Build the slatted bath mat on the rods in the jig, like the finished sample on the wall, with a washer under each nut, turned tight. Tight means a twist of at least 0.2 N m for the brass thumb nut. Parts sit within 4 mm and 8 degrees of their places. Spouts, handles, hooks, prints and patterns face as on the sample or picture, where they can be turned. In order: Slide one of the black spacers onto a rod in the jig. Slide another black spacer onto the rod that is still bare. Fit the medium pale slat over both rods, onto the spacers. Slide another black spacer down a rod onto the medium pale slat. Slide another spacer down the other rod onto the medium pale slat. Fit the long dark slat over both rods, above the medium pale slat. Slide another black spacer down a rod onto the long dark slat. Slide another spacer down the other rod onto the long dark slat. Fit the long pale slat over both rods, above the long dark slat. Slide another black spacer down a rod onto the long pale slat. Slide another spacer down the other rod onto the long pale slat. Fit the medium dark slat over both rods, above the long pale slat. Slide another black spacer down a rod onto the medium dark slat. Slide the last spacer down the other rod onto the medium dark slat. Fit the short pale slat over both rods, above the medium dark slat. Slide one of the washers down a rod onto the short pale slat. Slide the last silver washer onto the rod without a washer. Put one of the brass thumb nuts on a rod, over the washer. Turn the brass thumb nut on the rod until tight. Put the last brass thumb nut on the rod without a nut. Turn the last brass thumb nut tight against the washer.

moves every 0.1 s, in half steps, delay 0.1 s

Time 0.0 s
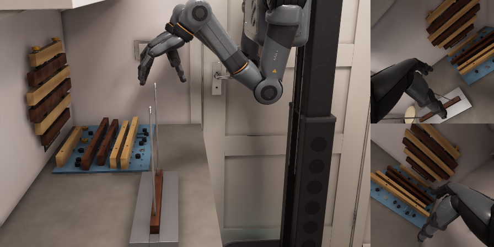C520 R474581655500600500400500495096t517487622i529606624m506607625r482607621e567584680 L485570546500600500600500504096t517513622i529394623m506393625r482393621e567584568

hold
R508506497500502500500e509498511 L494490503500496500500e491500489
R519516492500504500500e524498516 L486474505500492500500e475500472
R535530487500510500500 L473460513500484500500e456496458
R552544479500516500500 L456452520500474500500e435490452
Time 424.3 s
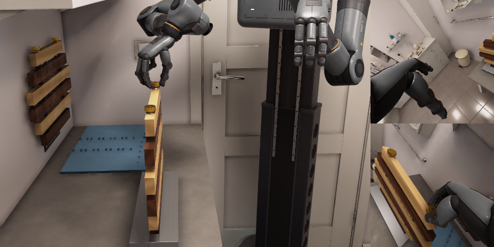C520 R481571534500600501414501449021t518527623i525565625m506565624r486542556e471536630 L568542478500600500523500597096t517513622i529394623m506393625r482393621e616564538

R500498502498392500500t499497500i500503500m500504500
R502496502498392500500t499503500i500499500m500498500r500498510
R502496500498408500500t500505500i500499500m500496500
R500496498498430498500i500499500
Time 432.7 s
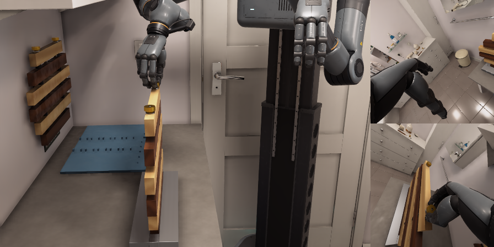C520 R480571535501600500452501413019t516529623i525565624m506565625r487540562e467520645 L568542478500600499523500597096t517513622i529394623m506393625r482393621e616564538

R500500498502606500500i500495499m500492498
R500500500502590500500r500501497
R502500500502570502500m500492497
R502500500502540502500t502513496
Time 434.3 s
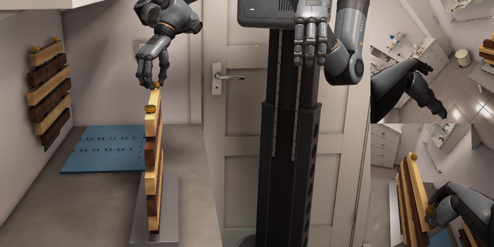C520 R480571535500600502440501420027t517524624i525568625m506568625r487542557e468527639 L568542478500600500523500597096t517513622i529394623m506393625r482393621e616564538

R502498500498410498500e485420534
R500498498498432498500i499495500m500494500
R498498498498462498500i500500499m500494500
Ri500497499m500499499
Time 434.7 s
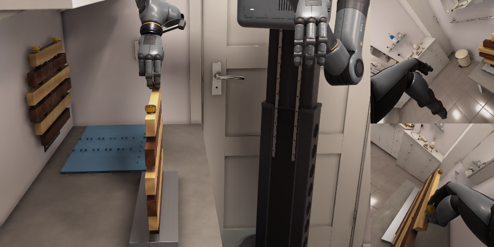C520 R481571535500600501496501400020t517528624i525566625m506563625r487540566e465512647 L568542478500600500523500597096t517513622i529394623m506393625r482393621e616564538

R500500500500500500500t501508498i500496499m500498498r500500499
R502500500500506500500t501512497i499494499m500496498r500500497
R502500500500528500500
R500500500500556500500r500500497
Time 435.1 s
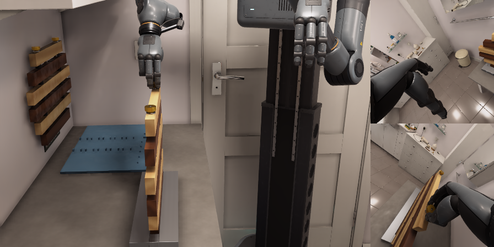C520 R480571535500600500494500400018t517529624i525565625m506563625r487541564e465511647 L568542478500600500523500597096t517513622i529394623m506393625r482393621e616564538

R500500500500582500500m500495498r500500497
R502500500500600500500t502512496i499493498m500494497
R500500498502608500500t502514496r500500497
R500500498502606500500e522576412
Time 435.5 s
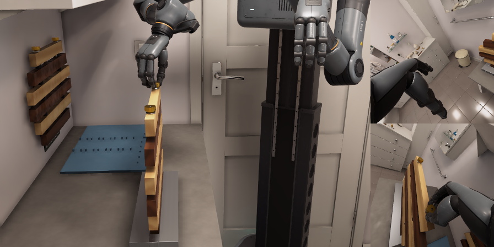C520 R481571535501600500435501424018t516529623i525565625m506563625r487541561e467524642 L568542478500600500523500597096t517513622i529394623m506393625r482393621e616564538

R502500500500590500500r500501497
R502500500502568502500t502510498i500495499m500495499
R502500500502538502500t501503499i500498499m500498499r500500501
R500500500502508500500t500499500i500501500m500501500
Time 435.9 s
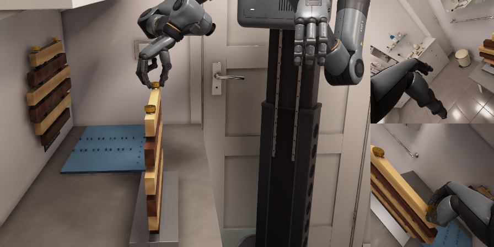C520 R480571534501600500403501475018t516529624i525565625m506563625r487541558e472538626 L568542478500600500523500597096t517513622i529394623m506393625r482393621e616564538

R500500500500474500500t500499500
R500500502500444500500t500499500i500502500m500502500e477460552
R500498502500418500500t500498500i500503500m500502500
R500500500500400500500t500496500i500505500m500506500r500500501
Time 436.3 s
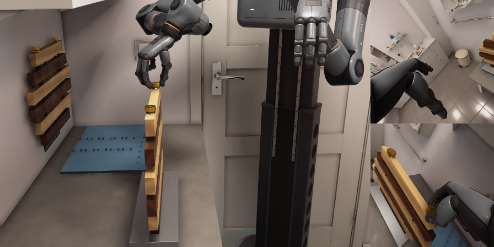C520 R480571534501600501414501449022t516527624i525566625m506565625r487541560e471534630 L568542478500600500523500597096t517513622i529394623m506393625r482393621e616564538

R500500502500392500500t501496500i500503500r500499504
R500498502498394500500t501504500i500497500m500496500r500499507e483414560
R500498500498410500500t501507500m500495500
R500498498498432498500i500495500m500494500
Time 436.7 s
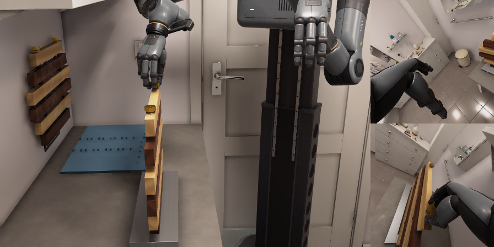C520 R481571535500600501475501403025t517526624i525568625m506567625r487540565e466518645 L568542478500600500523500597096t517513622i529394623m506393625r482393621e616564538

R500498498498462498500t500502500i500495500m500500499
Rt500500499i500495500
Rt500503499i500499500m500498499
R500500500500508500500t500509498i500498499m500496499r500500499
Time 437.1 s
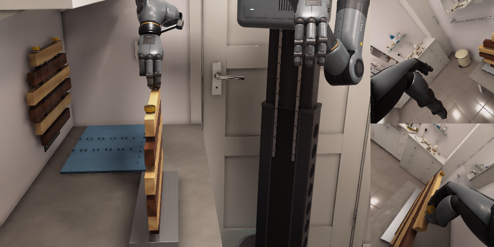C520 R481571535500600500499500400021t517527624i525564625m506565624r487540567e465511647 L568542478500600500523500597096t517513622i529394623m506393625r482393621e616564538

R500500500500530500500t501514497i500496498m500494499r500500497
R500500500500554500500t501516496i500494498m500493498
R500500500502580498500r500500497
R500500498502600498500t502514496r500500497e512574453
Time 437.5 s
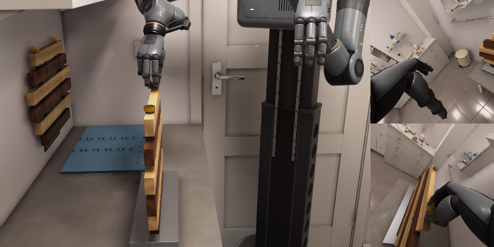C520 R481571535501600500469500405018t516529624i525564624m506565625r487540564e466516647 L568542478500600500523500597096t517513622i529394623m506393625r482393621e616564538

R500502498500608500500m500492497r500500497
R500502500500606502500r500500497
R502500502502590502500
R502500502504570500500r500501497e522540430
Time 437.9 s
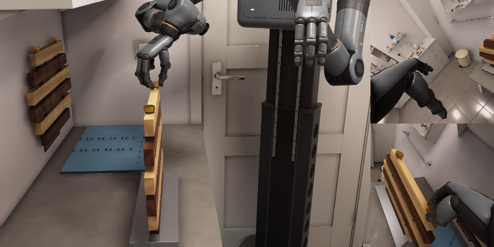C520 R480571534501600499411500454018t517530624i525564624m506564624r487540560e470532633 L568542478500600500523500597096t517513622i529394623m506393625r482393621e616564538

R502500502502538500500
hold
R500500504500502500500r500501498
hold
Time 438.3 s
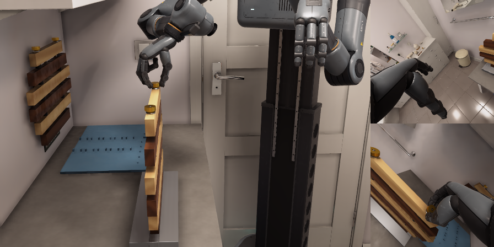C520 R481571534500600500403500477018t517529624i525564624m506564624r487541558e473538624 L568542478500600500523500597096t517513622i529394623m506393625r482393621e616564538

hold
R500500500500500500500
hold
hold
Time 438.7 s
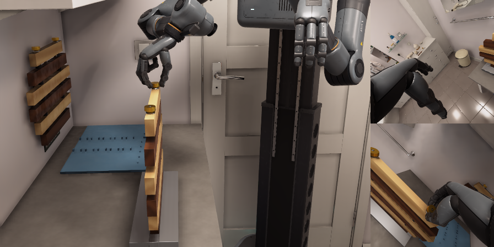C520 R480571534500600500402500478018t517529624i525564624m506564624r487542556e473538624 L568542478500600500523500597096t517513622i529394623m506393625r482393621e616564538

R500500502
R500500500
hold
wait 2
Rt502512497r500501500
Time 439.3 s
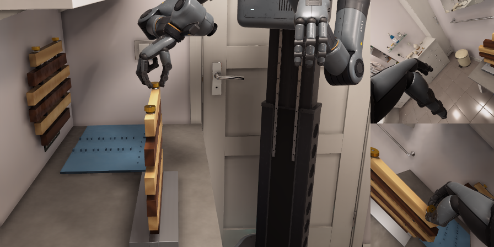C520 R480571534500600500402500478018t517529624i525564624m506564624r487542556e473538624 L568542478500600500523500597096t517513622i529394623m506393625r482393621e616564538

R500500502500498500500t501506499i500497500m500496499
R500500502502492500500t500499500i500501500m500501500r500499500
R500500502502470500500r500499500
R498500502500444500500t500499500i500502500m500502500
R498500504498420500500t500499500i500502500m500502500
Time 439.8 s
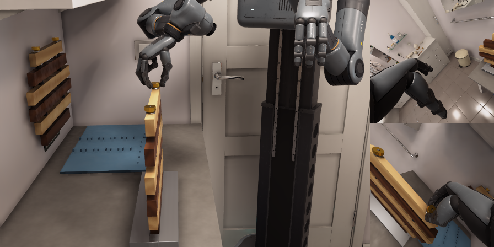C520 R481571534500600501405500468021t517527624i525565625m506565625r487542556e472536626 L568542478500600500523500597096t517513622i529394623m506393625r482393621e616564538

R500498502498402500500t500497500i500503500m500503500e474426587
R500498502500392500500t500496500i500503500m500503500
R500498500500394498500t500505500i500497500m500497500r500499510
R500498498498410498500i500495500m500495500
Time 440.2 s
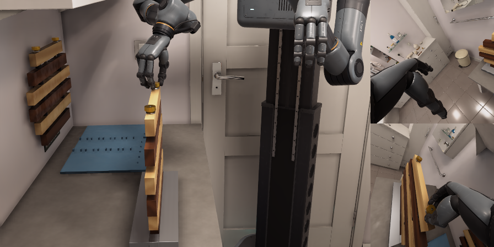C520 R480571535500600502449501414027t517525624i525568625m506568625r487542556e467522642 L568542478500600500523500597096t517513622i529394623m506393625r482393621e616564538

R500496498496432498500t500507500i499495500m500495500
R500496498498462500500t500501500i500500499m500495500
Rt500505498i500497499m500499499
Rt500511497i500495499m500497499r500500498
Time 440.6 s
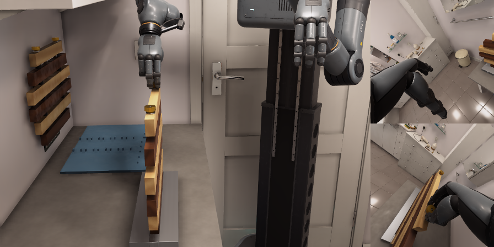C520 R481571535500600501498501400020t517528625i525565625m506564625r487541566e465511647 L568542478500600500523500597096t517513622i529394623m506393625r482393621e616564538

R500498500500506498500t500512496m500497498r500500497
R500498500500528498500t500511497
R500498498500556500500m500496498r500500497
R502500498500582500500t502511497i500495498r500500497
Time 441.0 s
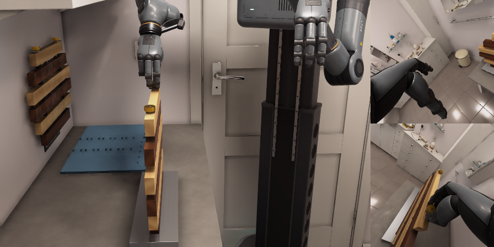C520 R480571535501600501489501401018t516530623i525565625m506564625r487541564e465512647 L568542478500600500523500597096t517513622i529394623m506393625r482393621e616564538

R502500498500600500500t502512497m500495498e512574455
R502500498500606500500t502513497i500494499m500494498r500500497
R500500498502606502500t502514496i499493498
R502500500502590502500r500501497
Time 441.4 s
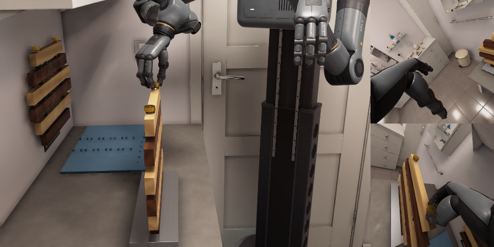C520 R480571534501600500427501431018t516530624i525565624m506564624r487541560e468528638 L568542478500600499523500597096t517513622i529394623m506393625r482393621e616564538

R502500500502568500500t502510497i500495498m500495498
R500498500502538500500t501504499i500499500m500498499r500500501
R500498502502508500500t500499500i500501500m500501500
R500498502500474502500t500499500i500502500m500502500e486478521
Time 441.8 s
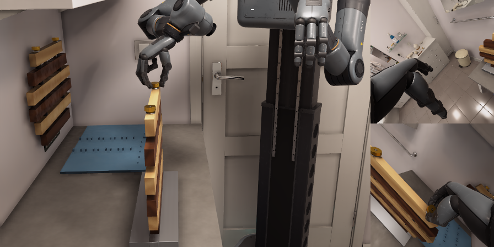C520 R480571534501600500403501476019t516529624i525564624m506564624r487541558e473538624 L568542478500600500523500597096t517513622i529394623m506393625r482393621e616564538

R500500502500444502500t500499500i500502500m500502500
R500500502500418500500t500498500i500503500m500502500
R500500502500400498500t500495500i500504500m500504500r500500501
R500498502500392500500r500499504e479414578
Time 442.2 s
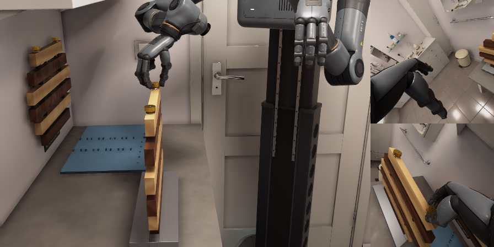C520 R480571534500600500419500442024t516527624i525567625m506567625r487541560e469531634 L568542478500600500523500597096t517513622i529394623m506393625r482393621e616564538

R500498502498394500500t501504500i500497500m500497500r500499507
R500498500498410498500t501507500m500495500
R500500498498430498500i500496500m500495500
R500498498498462500500i500495500m500495500
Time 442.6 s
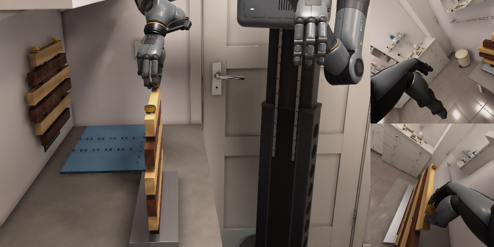C520 R481571535500600501481501402023t517527624i525567625m506566625r487540566e465514646 L568542478500600499523500597096t517513622i529394623m506393625r482393621e616564538

R500498498500488500500t500500499m500499500
R500500500t500503499i500499500m500499499
R500500500500506498500t500508498i500499499m500497498r500500499
R500500500500530500500t500514497i500497499m500495498r500500497
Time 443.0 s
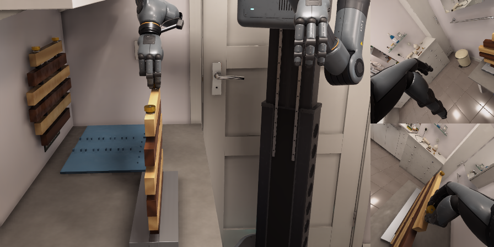C520 R481571535500600500499500400021t517526624i525564625m506564625r487540567e465510647 L568542478500600500523500597096t517513622i529394623m506393625r482393621e616564538

R500500500500556500500t501516496i500494498m500494498
R500500500500582500500m500493498r500500497
R500500498500600500500r500500497
R502502498500606500500m500492497r500500497e516580428
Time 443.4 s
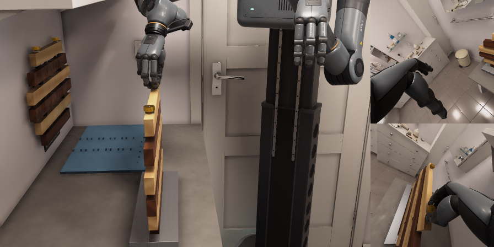C520 R480571535501600500460501408018t516529624i525564624m506565625r487540564e466519645 L568542478500600500523500597096t517513622i529394623m506393625r482393621e616564538

R502502500502604500500r500500497
R500500500502590500500
R500500500502570500500r500501497
R500500502502540502500
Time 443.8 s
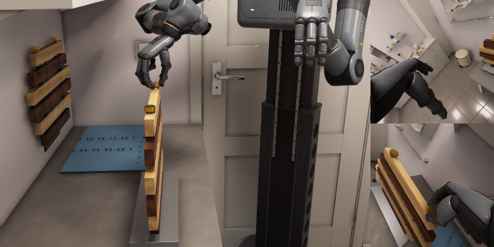C520 R480571534501600500408501461018t516529624i525564624m506564625r487540560e471535629 L568542478500600500523500597096t517513622i529394623m506393625r482393621e616564538

hold
Rt502510498i500497499m500494498r500501499
hold
Rt501508498m500495498
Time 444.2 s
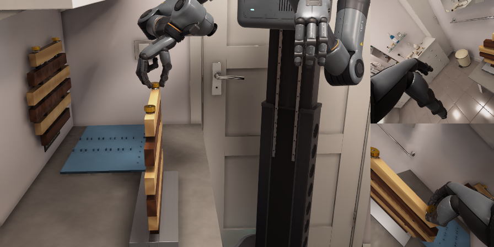C520 R480571534500600500403500478018t517529624i525564624m506564625r487541558e473538624 L568542478500600500523500597096t517513622i529394623m506393625r482393621e616564538

R500502502t500503500i500499500m500498500
R500502502500494500500t499500500i500501500m500501500r500499500
R500502502500470500500t500499500e487476529
R500502502500444498500t500499500i500502500m500502500
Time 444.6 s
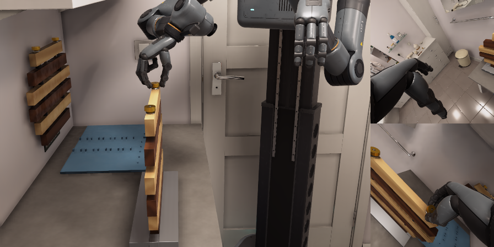C520 R480571534500600500403500476020t517528624i525565624m506565625r487542557e472538624 L568542478500600500523500597096t517513622i529394623m506393625r482393621e616564538

R500500502500418498500t500498499i500502500m500503500
R500498502498400500500t500496499i500504500m500504500
R500498502498392500500i500503500r500500502e479414578
R502498500498394500500t500504500i500498500m500496500r500499510
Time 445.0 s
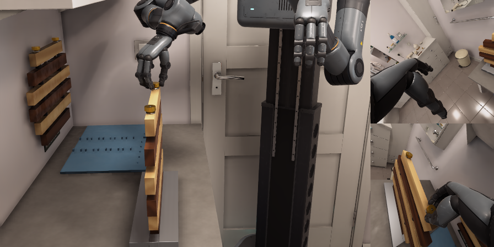C520 R480571535500600501432501427026t517526624i525568624m506568625r487541557e468527639 L568542478500600500523500597096t517513622i529394623m506393625r482393621e616564538

R500496498498410500500i500496500
R500496498498430498500m500495500r500500506
R500496498498462498500t500504500i500501500m500494500
Rt500502499i500499500m500498499
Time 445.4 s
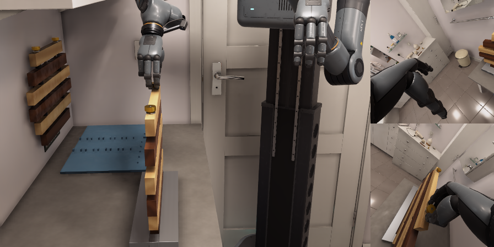C520 R481571535500600501493501400021t517528624i525567625m506565625r487540567e465511647 L568542478500600500523500597096t517513622i529394623m506393625r482393621e616564538

Rt500508498i500497499m500497498r500500498
R502500500500506500500t501513496i500494498m500495497r500500497
R502500498500528500500r500500497
R502498498500554500500t501510497i500496499r500500497
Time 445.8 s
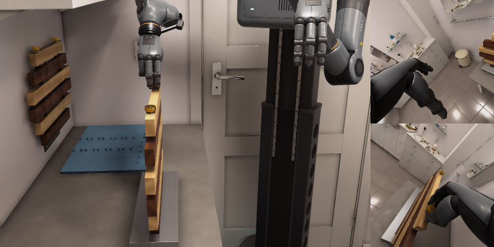C520 R480571535500600501496501400019t517529623i525565624m506564625r487540565e465510647 L568542478500600500523500597096t517513622i529394623m506393625r482393621e616564538

R502498498500580500500t501511497m500494498r500500497
R502500498500600500500t502512497i500495500r500500497e512576455
R500500498500608500500r500500497
R500498498500608500500i500495499r500500497
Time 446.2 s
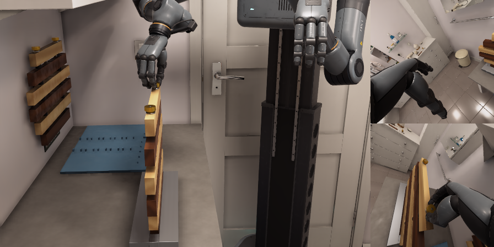C520 R480571535501600501443501418018t516530623i525565624m506564624r487540561e467523642 L568542478500600499523500597096t517513622i529394623m506393625r482393621e616564538

R502500498500592500500
R502500498502570502500t502509498i500497499m500495498r500501499
R502500500502538502500t501503499i500499500m500498499r500500501e512518459
R502500500500508500500t500499500i500501500m500501500
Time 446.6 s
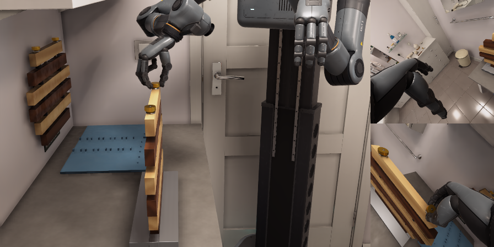C520 R480571534501600500404501472018t516529623i525565624m506564625r487540558e472537626 L568542478500600500523500597096t517513622i529394623m506393625r482393621e616564538

R500500500500474500500i500502500m500501500
R500500500500444500500t500499500i500502500m500502500
R498498500500418500500t500498500i500503500m500502500
R500498502500400500500t500496500i500504500m500503500e475428583
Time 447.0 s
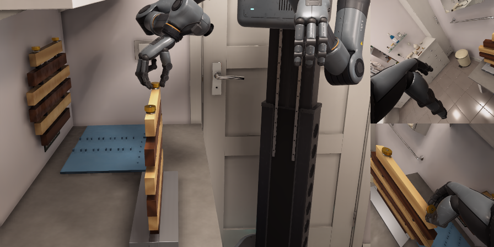C520 R481571534501600500410501456022t516527623i525567624m506566625r487540559e470534630 L568542478500600500523500597096t517513622i529394623m506393625r482393621e616564538

R500498502498394500500i500503500
R500498502498396500500t501503500i500497500m500496500r500500507
R500498502498410500500t501505500
R498498498498430500500t501505500i500496500m500494500r500500506
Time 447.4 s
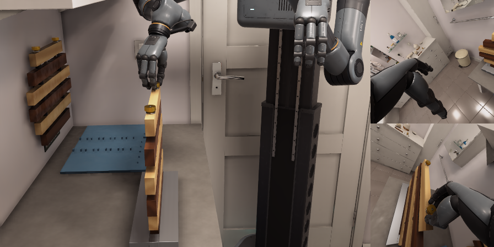C520 R481571535500600501466501406027t516525623i526569624m506568625r487540561e466518645 L568542478500600500523500597096t517513622i529394623m506393625r482393621e616564538

R498498498498462498500t500504500i500496500m500500499
Rt500499500i500496500
R500498500500500500500t500501500i500501500m500498500
R500500500500506500500t500506498i500498499m500495499r500500499e500500496
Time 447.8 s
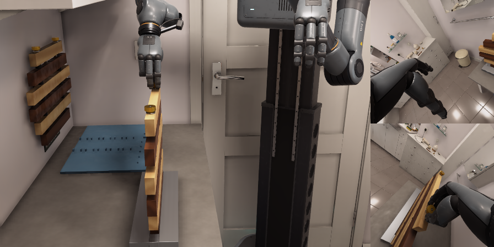C520 R480571535501600500498500400021t517527624i525565625m506565624r487540567e465510647 L568542478500600500523500597096t517513622i529394623m506393625r482393621e616564538

R500500500500528500500t501511497i500496498m500493498r500500497e502512498
R500500500502556500500t501508498i500497499m500496498
R502500500502582500500t501508498i500497499m500496498r500500497
R502500500500600500500t501509498i500496499m500495498r500500497
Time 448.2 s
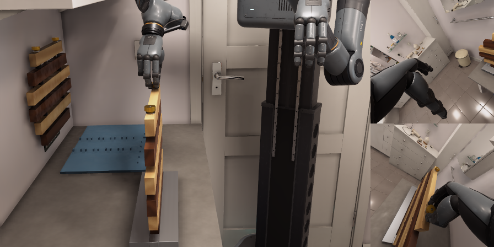C520 R480571535501600501477501403019t516528623i525565624m506563624r487540564e465514646 L568542478500600500523500597096t517513622i529394623m506393625r482393621e616564538

R500500498500608500500t501511497i500495499m500494498r500500497
R500500498500606500500t502512497r500500497
R502500500502590502500i500495499m500493498r500500497e523558418
R502500500502568502500
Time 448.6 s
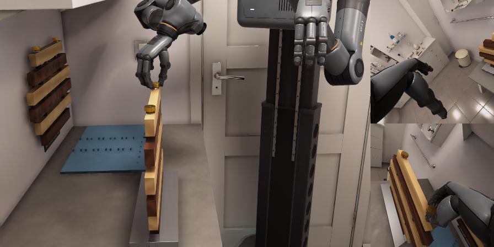C520 R480571534501600500415501447018t516528623i525565624m506563624r487540561e469532633 L568542478500600499523500597096t517513622i529394623m506393625r482393621e616564538

R502500500502538500500r500501498
R502500500502514500500t502513497r500501498
hold
hold
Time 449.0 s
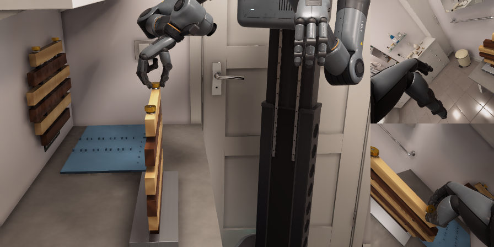C520 R480571534500600500403501478018t517529623i525565624m506562624r487541558e472537624 L568542478500600500523500597096t517513622i529394623m506393625r482393621e616564538

Rr500501499
hold
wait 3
R502500498500498500500t501506499i500497500m500497499
R502500498500492500500t500501500i500499500m500499500
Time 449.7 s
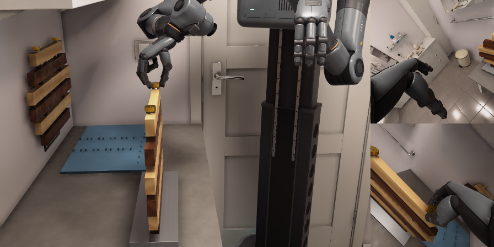C520 R480571534500600501403500477018t517529623i525565624m506562625r487542557e472537624 L568542478500600500523500597096t517513622i529394623m506393625r482393621e616564538

R502500500500472500500t500499500i500501500m500501500
R500500500498446500500t500499500i500502500m500502500
R498500500498418500500t500498500i500503500m500503500e473442577
R500500500500400500500t500498500i500503500m500503500
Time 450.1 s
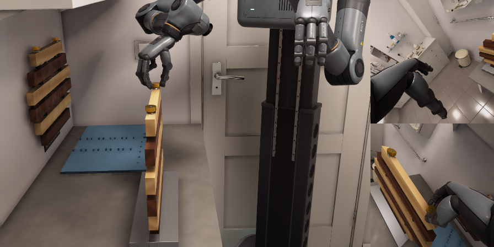C520 R481571534500600500414500449022t517526624i525566625m506565625r487542557e470534629 L568542478500600500523500597096t517513622i529394623m506393625r482393621e616564538

R500498502500394500500t500497500m500504500
R500498502498396498500t500504500i500497500m500497500r500498510
R500498500498410498500t500507500i500495500m500494500
R500498498498432500500i500495500
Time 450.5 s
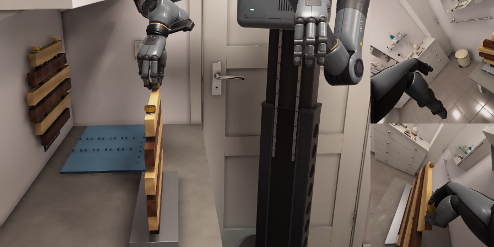C520 R481571535500600501475501403023t517527624i525567625m506566625r487540562e466517645 L568542478500600500523500597096t517513622i529394623m506393625r482393621e616564538

R500498498498462500500t500501500i499495500m500500499
Rt500504499i500499500m500497499
Rt501510497i500498499m500495498r500500499
R500500500500506500500t501513497i500497499m500493498r500500497e500498496
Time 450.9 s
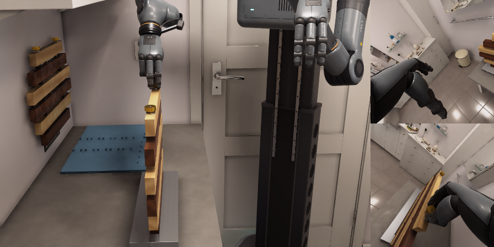C520 R481571534500600500499500400020t517527624i525564625m506564625r487540566e465510647 L568542478500600500523500597096t517513622i529394623m506393625r482393621e616564538

R500500500500530500500
R500500500502556498500r500500497
R502500498502582498500i500496499r500500497
R502500498500600500500t501513496i500495498m500492497r500500497
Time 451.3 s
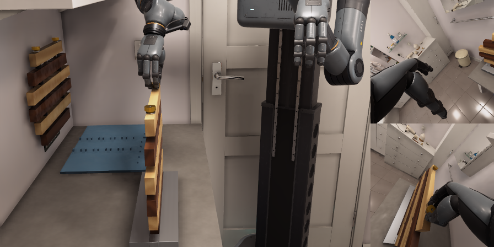C520 R481571535501600501469501405018t517529624i525564625m506564625r487540563e465514646 L568542478500600500523500597096t517513622i529394623m506393625r482393621e616564538

R500500500500608500500t502514496r500500497
R500500500502606500500t502515496i500495498m500491497r500500497e520574414
R502500500502590502500t502514496
R502500500502568502500r500501498
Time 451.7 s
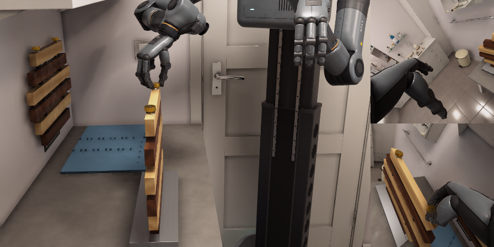C520 R480571534501600500411501454018t517529624i525563624m506564625r487540559e469531633 L568542478500600500523500597096t517513622i529394623m506393625r482393621e616564538

R502500500502538500500
R502500500502514500500
Rr500501499
hold
